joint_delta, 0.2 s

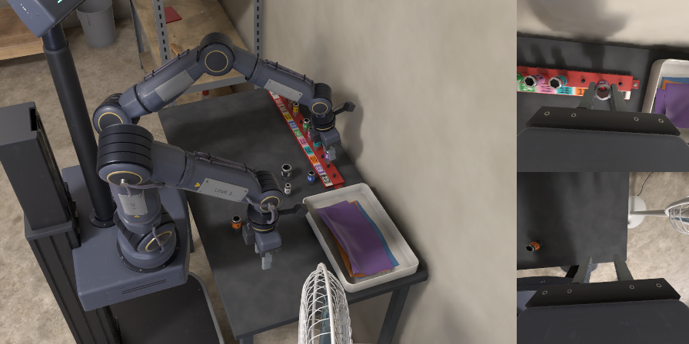R joints -20 -2 -35 124 -25 55 0, 309 -324 169, 0 0 -100, -1 -100 0, 40. L joints -22 64 -11 59 -16 52 24, 656 44 76, 22 0 -97, 0 -100 0, 27. Torso joints 505. Base. Camera 44 -1061 1225, 23 67 -70, 94 -33 0

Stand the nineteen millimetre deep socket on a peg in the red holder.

L500502500500500498501490 B500500500
